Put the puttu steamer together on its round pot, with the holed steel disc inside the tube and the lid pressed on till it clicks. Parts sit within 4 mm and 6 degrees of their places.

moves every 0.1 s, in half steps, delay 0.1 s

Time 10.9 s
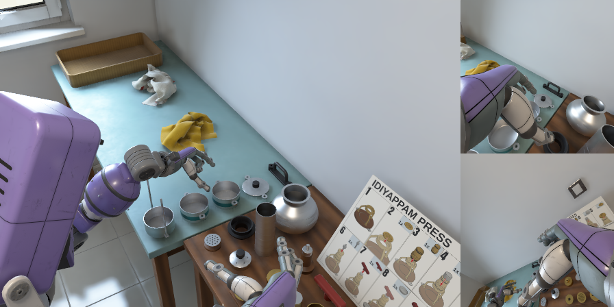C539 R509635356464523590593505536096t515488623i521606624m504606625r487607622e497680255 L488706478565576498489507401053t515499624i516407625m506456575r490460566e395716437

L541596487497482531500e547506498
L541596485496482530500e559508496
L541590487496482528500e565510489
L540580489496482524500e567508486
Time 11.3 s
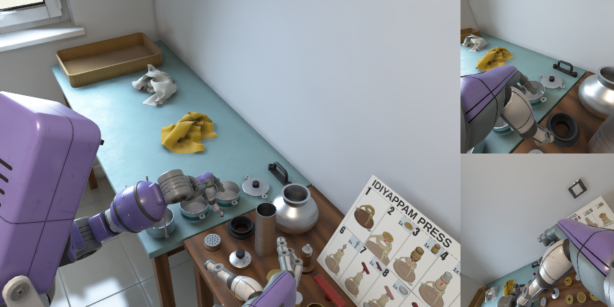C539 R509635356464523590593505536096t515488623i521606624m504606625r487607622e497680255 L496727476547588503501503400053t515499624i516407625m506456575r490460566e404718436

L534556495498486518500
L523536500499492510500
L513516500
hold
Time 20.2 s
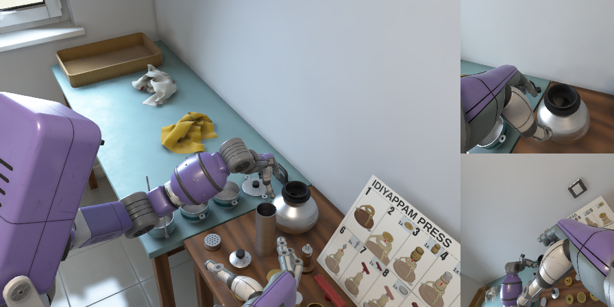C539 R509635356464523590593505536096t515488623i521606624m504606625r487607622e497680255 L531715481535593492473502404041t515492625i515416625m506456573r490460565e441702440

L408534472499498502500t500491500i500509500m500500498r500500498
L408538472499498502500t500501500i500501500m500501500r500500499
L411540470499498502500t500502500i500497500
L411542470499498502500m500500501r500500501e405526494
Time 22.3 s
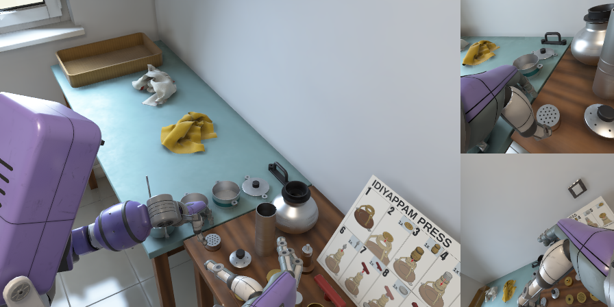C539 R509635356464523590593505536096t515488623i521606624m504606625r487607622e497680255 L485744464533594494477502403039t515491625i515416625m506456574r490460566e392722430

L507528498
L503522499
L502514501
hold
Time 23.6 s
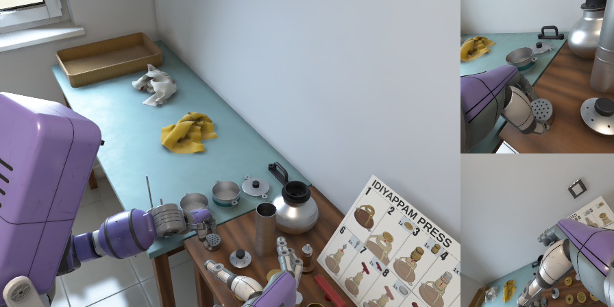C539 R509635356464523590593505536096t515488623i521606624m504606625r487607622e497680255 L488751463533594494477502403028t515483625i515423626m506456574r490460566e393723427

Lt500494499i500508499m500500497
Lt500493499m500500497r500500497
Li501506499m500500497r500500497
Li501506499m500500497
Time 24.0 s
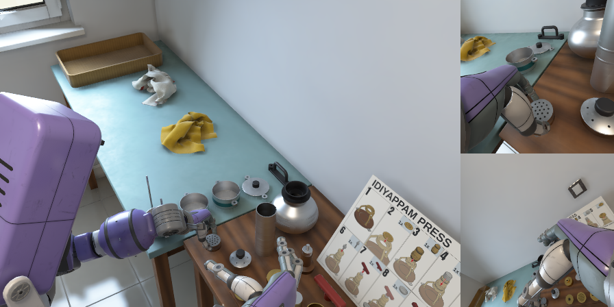C539 R509635356464523590593505536096t515488623i521606624m504606625r487607622e497680255 L488751463533594494477502403028t515484624i515426625m506456571r490460563e393723427

L499492502e500492511
L499478502m500500498r500499499
L502458501
L507440498497502501500
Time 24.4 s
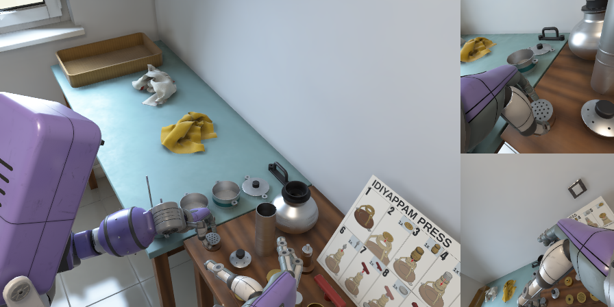C539 R509635356464523590593505536096t515488623i521606624m504606625r487607622e497680255 L487749464533594494477502403028t515484624i515425625m506456567r490460560e393722429

L518420498
L530408498500504500500
L544406496500508500500
L557410495500508500500
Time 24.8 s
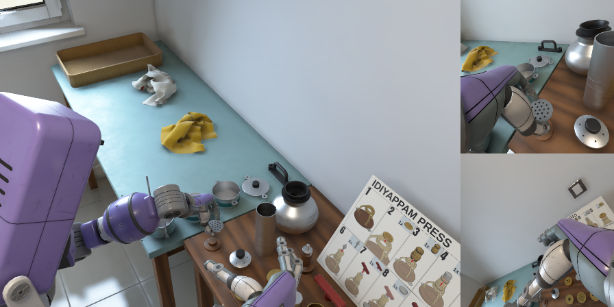C539 R509635356464523590593505536096t515488623i521606624m504606625r487607622e497680255 L491733463533594493475502403028t515484624i515425625m506456567r490459560e400719434

L568418494500510500500
L579426494500512500500
L581440493500512500500
L575456493500510500500
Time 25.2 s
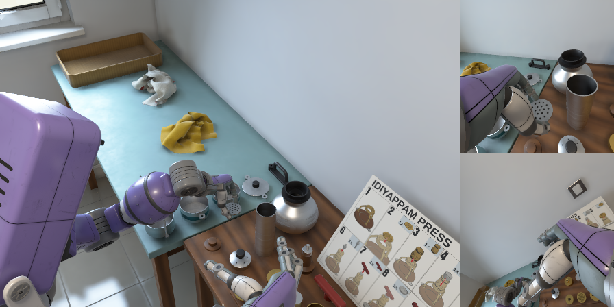C539 R509635356464523590593505536096t515488623i521606624m504606625r487607622e497680255 L505715462532594491468502405028t515484624i515425625m506456567r490459560e419713440

L559472496501508498500
L541488498e532482501
L526498499498502499500
hold
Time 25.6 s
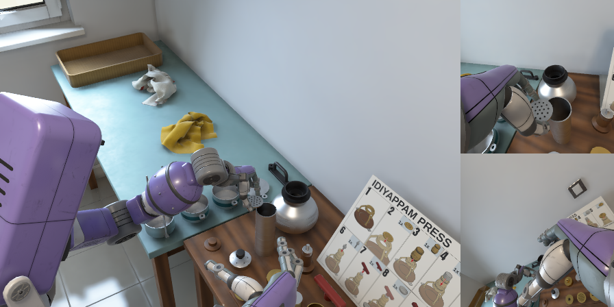C539 R509635356464523590593505536096t515488623i521606624m504606625r487607622e497680255 L518709461531594489463502407028t515484624i515425625m506456567r490459560e431707440

L502500501501500498500t499494499r500499499
hold
hold
L503502499
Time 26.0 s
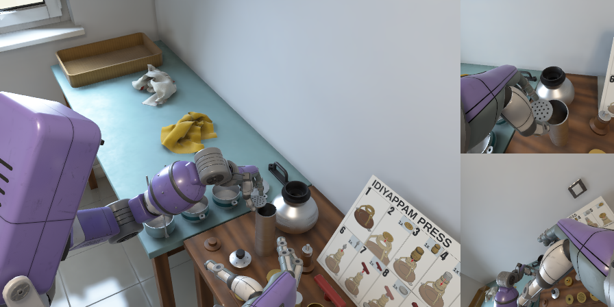C539 R509635356464523590593505536096t515488623i521606624m504606625r487607622e497680255 L520709461532594489462502407028t515484624i515425625m506456567r490458559e432707440

L508504496
L513506494
L517506493
L520508492
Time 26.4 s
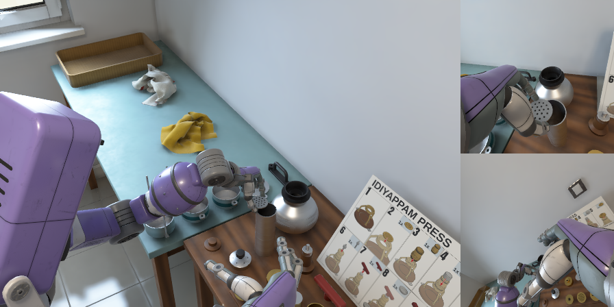C539 R509635356464523590593505536096t515488623i521606624m504606625r487607622e497680255 L521709460532594489462502407028t514484624i515425625m506456567r490458559e433707440

L520508492
L515508495
L510508497
L505506498
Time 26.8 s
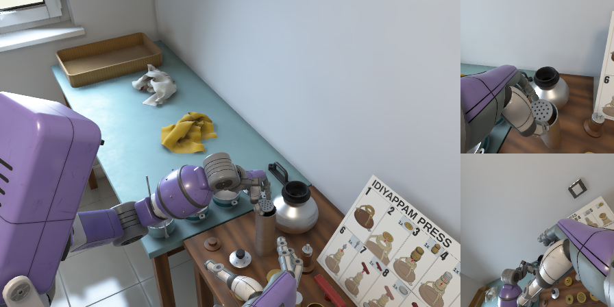C539 R509635356464523590593505536096t515488623i521606624m504606625r487607622e497680255 L525711459532594489462502407028t514484624i515425625m506456567r490458559e436707438

L503504499t501494500
L500502500
hold
hold
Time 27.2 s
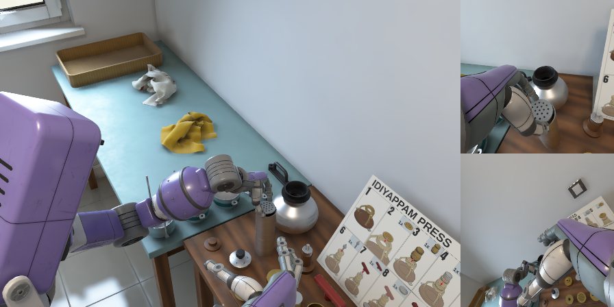C539 R509635356464523590593505536096t515488623i521606624m504606625r487607622e497680255 L526712459532594489462502407028t514484624i515425625m506456567r490458559e436707438

Lt500497500i500503500
Lt499500500i500501500
Lt500501500i500499500
Lt500502500i500498500
Lt500502500i500498500
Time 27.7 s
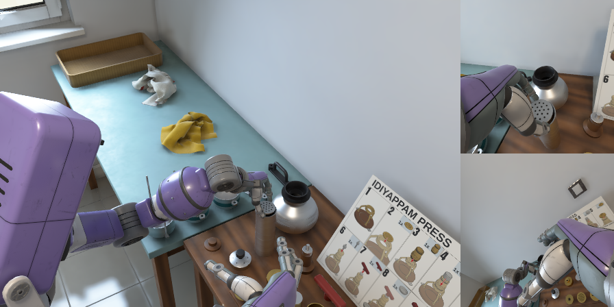C539 R509635356464523590593505536096t515488623i521606624m504606625r487607622e497680255 L526712459532594489462502407030t514485625i515425626m506456567r490458559e436707438

Lt500504500i500495500m500500501r500500501
Lt500507500i500491500m500500504r500501504
Lt500505500m500500506r500501505
Lt501503500m500500505r500501505
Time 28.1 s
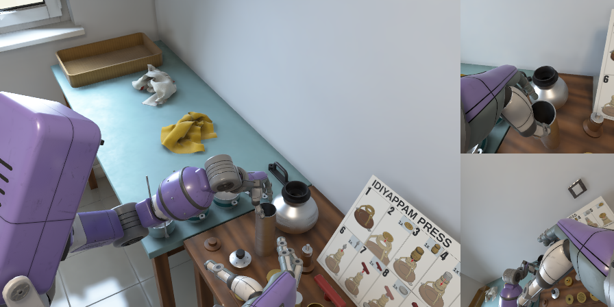C539 R509635356464523590593505536096t515488623i521606624m504606625r487607622e497680255 L526712459532594489462502407036t514489625i515419626m506456568r490458560e436707438

Lm500500503r500501503
L501494504t500503500i500497500m500500502r500501502
L503484516t500503500
L505478534501500498500t500502500
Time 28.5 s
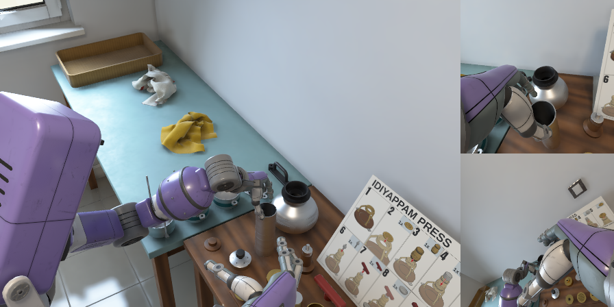C539 R509635356464523590593505536096t515488623i521606624m504606625r487607622e497680255 L526711459532594489462502407042t515493625i515414626m506456573r490460565e436707438

L509480552499500496500
L511488557
L510492550
L504498529
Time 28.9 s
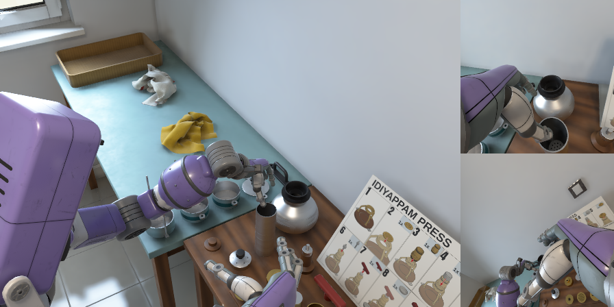C539 R509635356464523590593505536096t515488623i521606624m504606625r487607622e497680255 L528708469534593488462502407045t515494625i515412626m506456574r490460566e438703440

L502498511501500498500
hold
L500502500
hold
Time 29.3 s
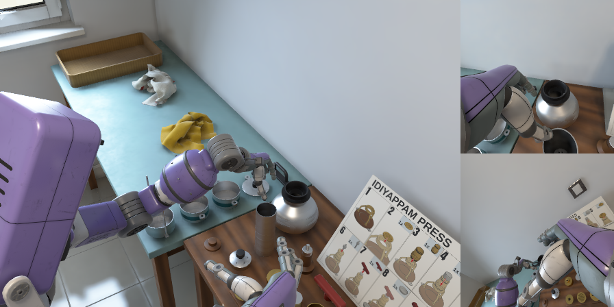C539 R509635356464523590593505536096t515488623i521606624m504606625r487607622e497680255 L528707473534593488462502407045t515494625i515412626m506456574r490460566e438701441

L498500493
L496500482
L492502468
L491506454
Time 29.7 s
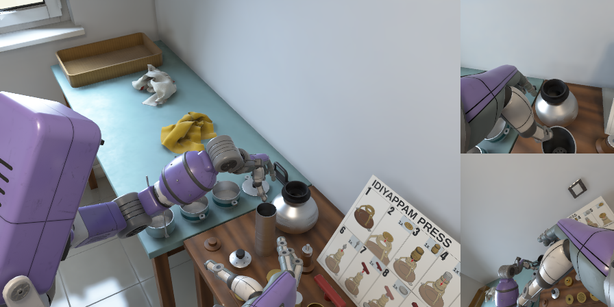C539 R509635356464523590593505536096t515488623i521606624m504606625r487607622e497680255 L528707471534593489462502407045t515494625i515412626m506456574r490460566e438702441

L491510448
L492516452
L493520466
L495526483
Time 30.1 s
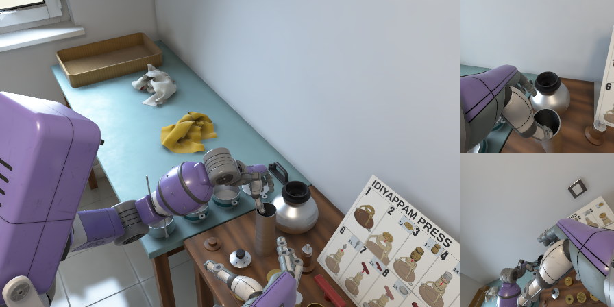C539 R509635356464523590593505536096t515488623i521606624m504606625r487607622e497680255 L526709461534593489463503407045t515494625i515412626m506456574r490460566e436707438

L498530495
L500532500
L500530500t500496500i500505500
L500524500t500490500i500510500
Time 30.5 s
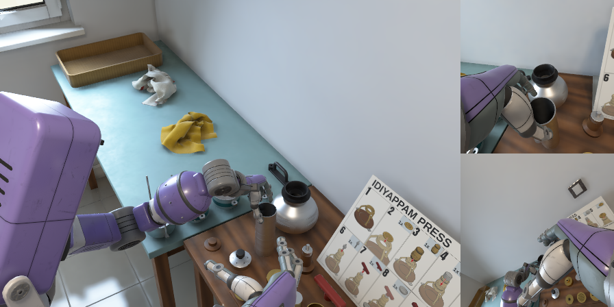C539 R509635356464523590593505536096t515488623i521606624m504606625r487607622e497680255 L525716459534593489462502407045t515494625i515412626m506456574r490460566e434710436

L500516500t500489500i500511500
Lt500490500i500510500
Lt500499500i501503500
Lt500492499i501510499m500500498r500499498
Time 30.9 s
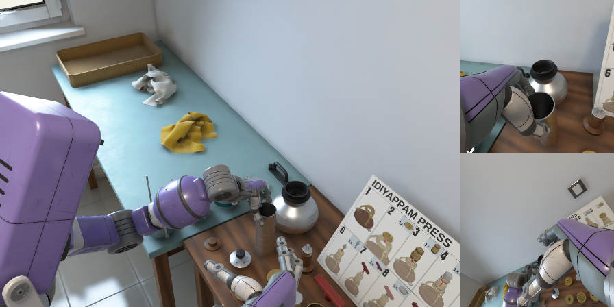C539 R509635356464523590593505536096t515488623i521606624m504606625r487607622e497680255 L525719459534593488462502407034t515487625i514420626m506456574r490460566e433711436

Lt501484498i502518497m500500497r500500497
Lt501481497i502520496m500500497
Lt501479497i502522496m500500497r500500497
L500498500m500500497r500500497
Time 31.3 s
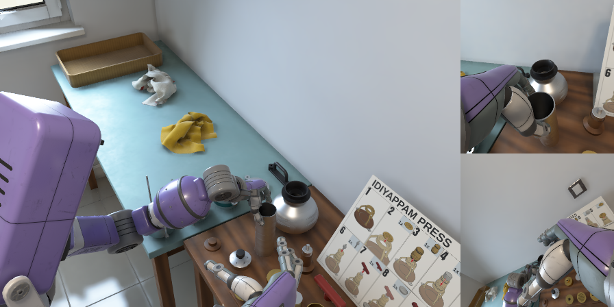C539 R509635356464523590593505536096t515488623i521606624m504606625r487607622e497680255 L525719459534593488462502407032t515487625i515422625m506456571r490460563e433711436

L500496500m500500497
L500492500t501479496m500500497r500500497
L500484500e503490510
L495476502500502500500t502478496m500500497r500499497
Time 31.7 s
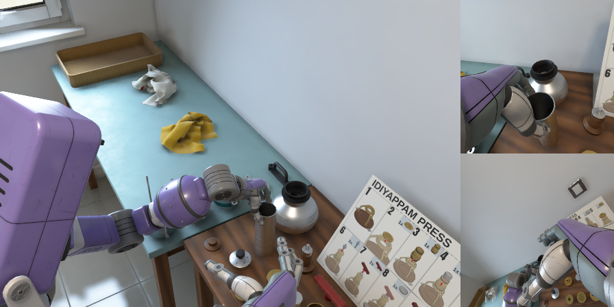C539 R509635356464523590593505536096t515488623i521606624m504606625r487607622e497680255 L525718459534593488462502407032t515487625i514422625m506456567r490460559e433711436

L486472504
L473468505500504500500m500500497
L459468509500508500500m500499498r500499499
L440472513500510500500
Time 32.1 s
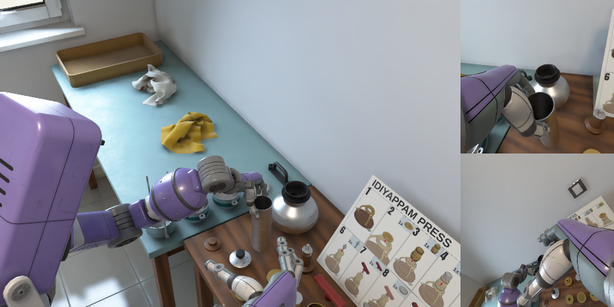C539 R509635356464523590593505536096t515488623i521606624m504606625r487607622e497680255 L521712460534593488460503408032t515486624i514422625m506456564r490459557e432709439

L424476515500512500500
L414482514500512500500r499499499
L411490513499512502500
L416496510499512502500
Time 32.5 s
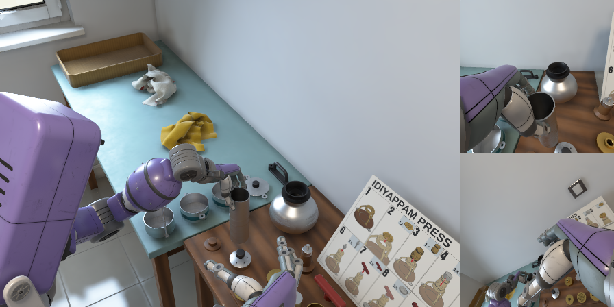C539 R509635356464523590593505536096t515488623i521606624m504606625r487607622e497680255 L505708462533593485453503412033t515486624i514422625m506455563r490457556e419709443

L425500509499510502500
L442504507500508500500
L458504504
L474504501499502502500
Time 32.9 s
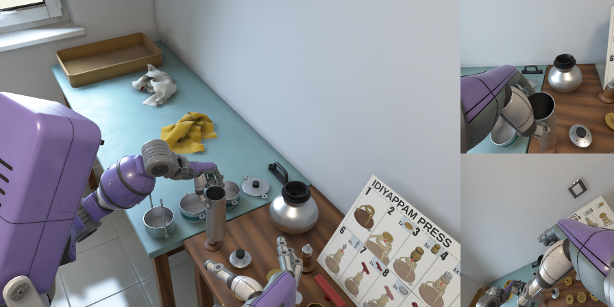C539 R509635356464523590593505536096t515488623i521606624m504606625r487607622e497680255 L490708464532593483447503416033t515486624i514422625m506455563r489457555e403710444

L485504499
L494504500
L498508499
L500514500
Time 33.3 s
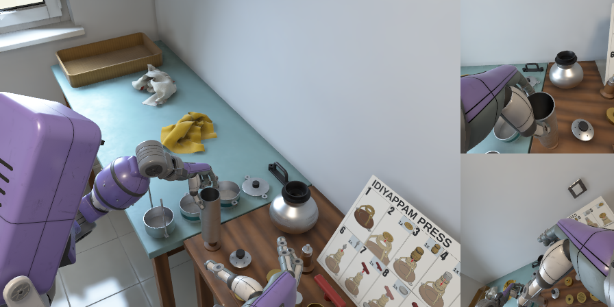C539 R509635356464523590593505536096t515488623i521606624m504606625r487607622e497680255 L487709464531593482446502416033t515486624i514422625m506455563r489457555e400711443

L500520500
L500524500
L500526500
L500524500
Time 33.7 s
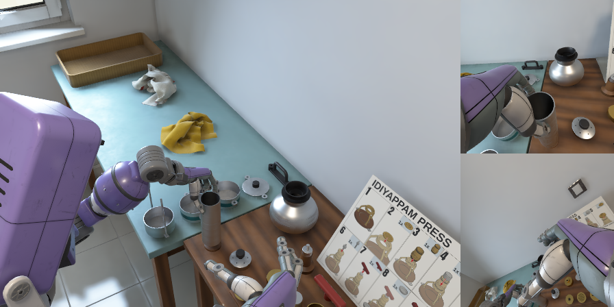C539 R509635356464523590593505536096t515488623i521606624m504606625r487607622e497680255 L487714464531593482446502416033t515486624i514422625m506455563r489457555e398713441

L500516500
L500510500
hold
hold
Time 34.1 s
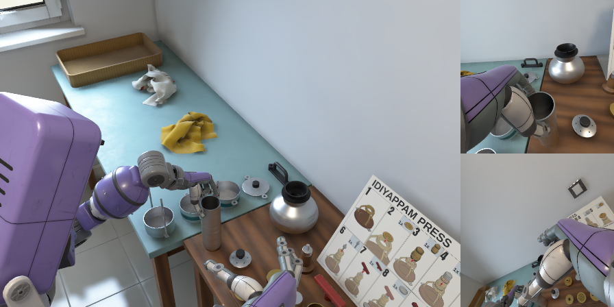C539 R509635356464523590593505536096t515488623i521606624m504606625r487607622e497680255 L487717464531593482446502416033t515486624i514422625m506455563r489457555e397714440

L500498500
L500494500
L500486500
L502476501
L508466503
L516454508501498498500
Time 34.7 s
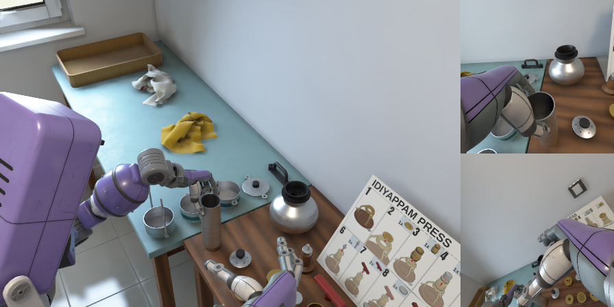C539 R509635356464523590593505536096t515488623i521606624m504606625r487607622e497680255 L488715464531593482446502416033t515486624i514422625m506455563r489457555e398713441

L528444512500496500500
L537438515500494500500
L548432519500492500500
L557434525500492500500
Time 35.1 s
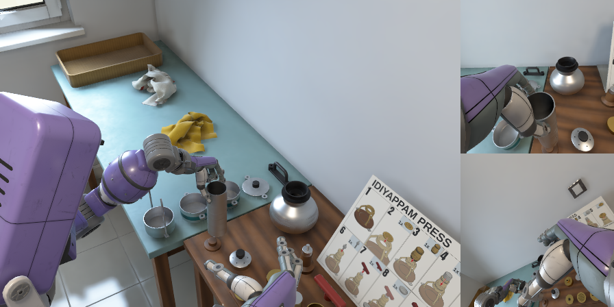C539 R509635356464523590593505536096t515488623i521606624m504606625r487607622e497680255 L493703466532593483448502414033t515486624i514422625m506455563r489457555e407707447

L568434529501490498500
L574442531501488498500
L580446533501488498500
L583452534501490498500
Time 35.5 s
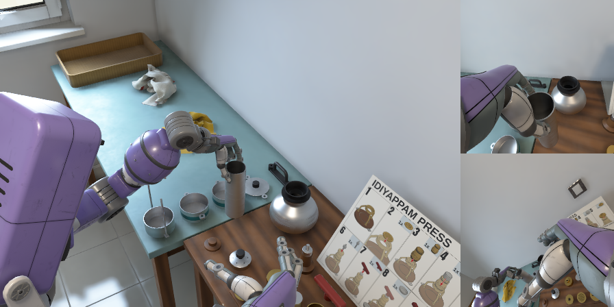C539 R509635356464523590593505536096t515488623i521606624m504606625r487607622e497680255 L507690472533593486455502411033t515486624i514422625m506455563r489457555e424696451

L583460534501490498500
L585466535501490498500
L582474531501490498500
L577480529501492498500
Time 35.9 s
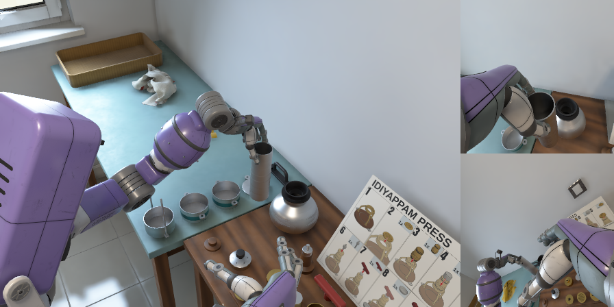C539 R509635356464523590593505536096t515488623i521606624m504606625r487607622e497680255 L525682480533593488462501408033t515486624i514422625m506455563r489457555e442685449

L569488527501494498500
L554494521503494499500
L541500515
L530502511501498498500
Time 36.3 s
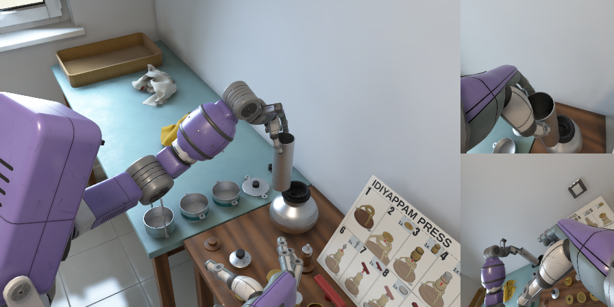C539 R509635356464523590593505536096t515488623i521606624m504606625r487607622e497680255 L539679486534593489467501406033t515486624i514422625m506455563r489457555e454674444

L520502505
L508500503
hold
hold
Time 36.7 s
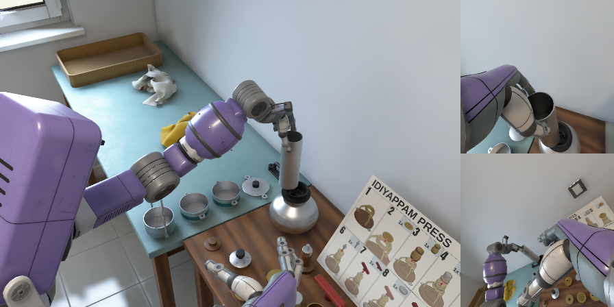C539 R509635356464523590593505536096t515488623i521606624m504606625r487607622e497680255 L543679488534593490467501405033t515486624i514422625m506455563r489457555e458671442

hold
L503500499
L505500498
L510500495
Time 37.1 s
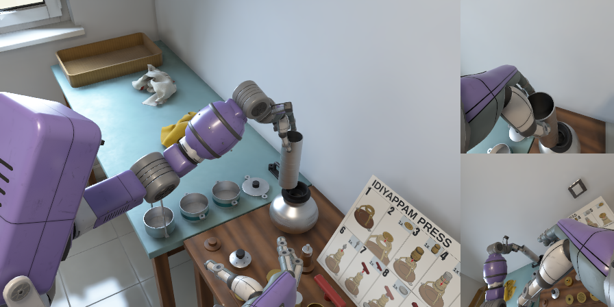C539 R509635356464523590593505536096t515488623i521606624m504606625r487607622e497680255 L543679488535593490468502405033t515486624i514422625m506455563r489457555e458671442

L515500495
L517502493
L517504495
L517506495
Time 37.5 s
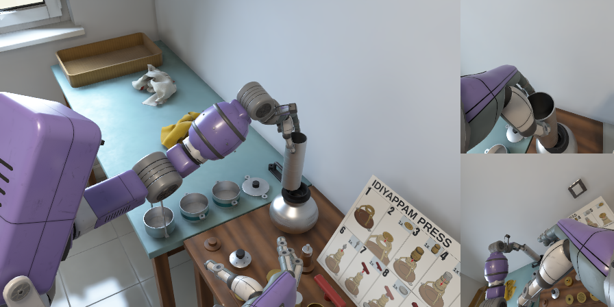C539 R509635356464523590593505536096t515488623i521606624m504606625r487607622e497680255 L546680487535593490467502405033t515486624i514422625m506455563r489457555e460669440

L514506496
L508508496
L503512499
L500514500
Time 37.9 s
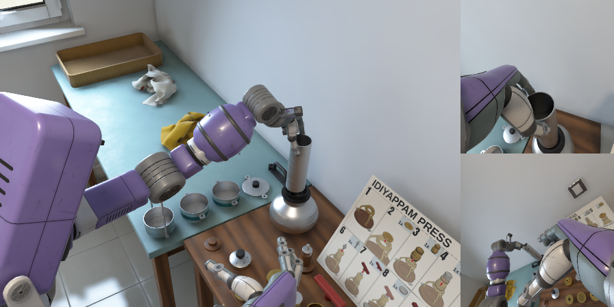C539 R509635356464523590593505536096t515488623i521606624m504606625r487607622e497680255 L549681486535593490468502405033t515486624i514422625m506455563r489457555e462668438

L500514500
L500514500
L500514500
L500514500
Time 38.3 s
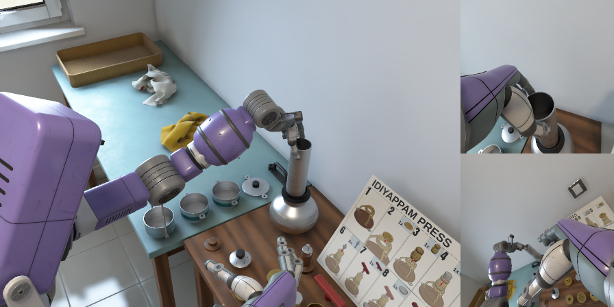C539 R509635356464523590593505536096t515488623i521606624m504606625r487607622e497680255 L549685486535593490467502405033t515486624i514422625m506455563r489457555e461670438

L500512500
L498508499
L498504499
L500502500
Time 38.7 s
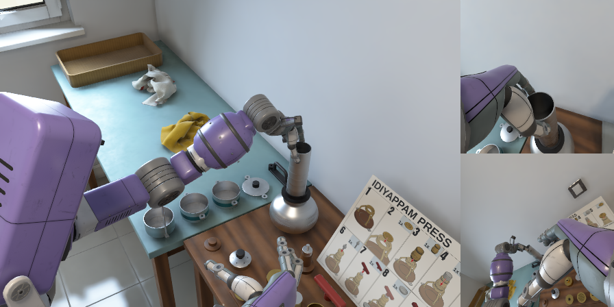C539 R509635356464523590593505536096t515488623i521606624m504606625r487607622e497680255 L549687486535593490467502405033t515486624i514422625m506455563r489457555e461672438

L500502500
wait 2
Lt501484498i502516497
Lt501495500i501506500
Lt500501500i500499500
Lt500501500i500499500
Lt500501500i500498500
Lt500502500i500498500
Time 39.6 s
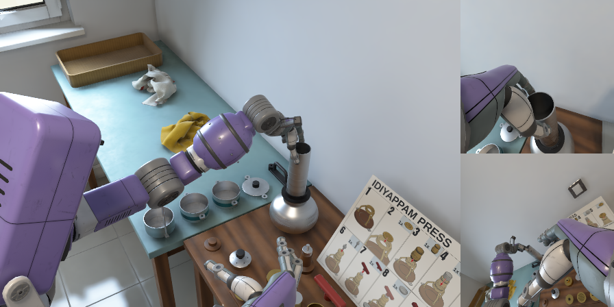C539 R509635356464523590593505536096t515488623i521606624m504606625r487607622e497680255 L549688486535593490467502405036t515489625i515420626m506455563r489457555e460672438

L500498500t500503500i500497500
L497484501t500508500i500491500m500501504r500502504
L495466502i500491500m500500506r501503506
L490450503m500500506r501503507
L487444502m500500506r500501506
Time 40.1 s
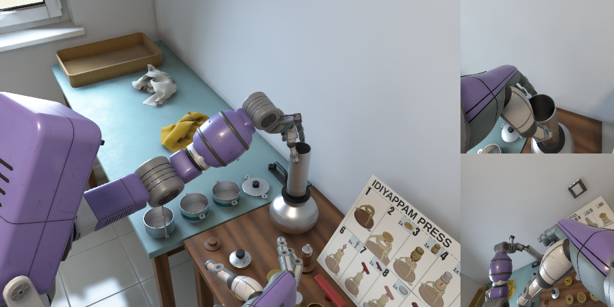C539 R509635356464523590593505536096t515488623i521606624m504606625r487607622e497680255 L549686486535593490467502405044t515494625i514414626m506456565r489458558e461671439

L471456498500502500500m500501505r500500504
L454478492501504498500t500498500i500502500m500501504r500499503
L437512486499508497500t500492500i500507500m500500502e442562537
L423540479497510497500t500489500i500511500
